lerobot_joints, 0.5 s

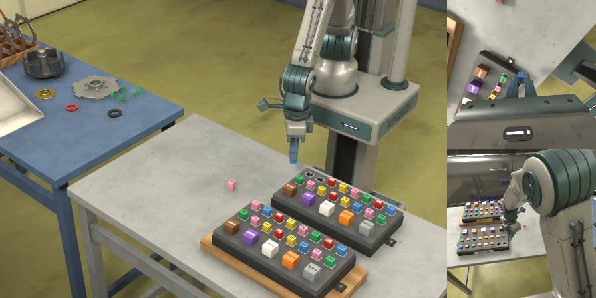R joints -23 25 -7 115 5 40 67, 488 132 98, 0 0 -100, -81 -59 0, 12. Torso joints 428. Camera 1736 888 1107, -64 -51 -57, -62 78 0
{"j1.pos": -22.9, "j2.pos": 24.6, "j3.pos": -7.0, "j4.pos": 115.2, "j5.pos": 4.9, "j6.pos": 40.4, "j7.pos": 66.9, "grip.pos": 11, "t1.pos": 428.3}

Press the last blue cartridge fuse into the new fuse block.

{"j1.pos": -38.1, "j2.pos": 27.5, "j3.pos": -14.3, "j4.pos": 112.3, "j5.pos": 10.4, "j6.pos": 41.4, "j7.pos": 107.3, "grip.pos": 0, "t1.pos": 428.3}
